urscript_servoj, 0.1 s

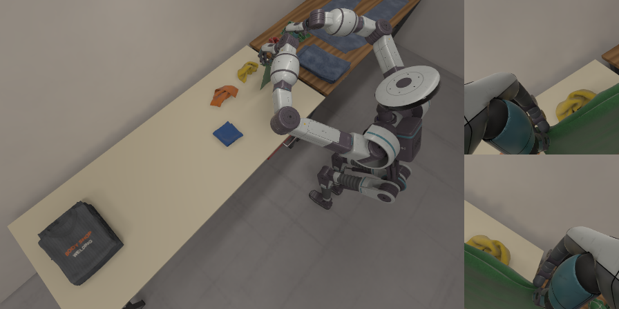R joints 140 40 -85 91 70 -79 53, 882 -145 1088, 4 0 -100, 100 0 4, 1, tips 22 48 152, 30 70 154, 6 70 153. L joints 142 34 -89 90 71 -79 58, 881 81 1084, 3 0 -100, -100 0 -3, 0, tips 21 -50 151, 29 -71 154, 6 -69 153. Torso joints 291. Base. Camera 270 1105 2178, 27 -33 -90, -74 -68 2
servoj([2.4415, 0.6934, -1.4906, 1.5962, 1.2292, -1.3832, 0.9251]) # right
rq_move(253) # right
set_thumb([0.022, 0.048, 0.152]) # right
set_index([0.030, 0.070, 0.154]) # right
set_middle([0.006, 0.070, 0.153]) # right
servoj([2.4819, 0.5918, -1.5557, 1.5739, 1.2425, -1.3774, 1.0118]) # left
rq_move(255) # left
set_thumb([0.021, -0.050, 0.151]) # left
set_index([0.029, -0.071, 0.154]) # left
set_middle([0.006, -0.069, 0.153]) # left
set_torso([0.291])
set_base([0.000, 0.000, 0.0000])

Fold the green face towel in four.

rq_move(255) # right
set_thumb([0.022, 0.055, 0.150]) # right
set_index([0.030, 0.064, 0.152]) # right
set_middle([0.006, 0.069, 0.152]) # right
set_thumb([0.022, -0.056, 0.150]) # left
set_index([0.029, -0.065, 0.152]) # left
set_middle([0.006, -0.069, 0.152]) # left
set_base([0.000, 0.000, -0.0004])
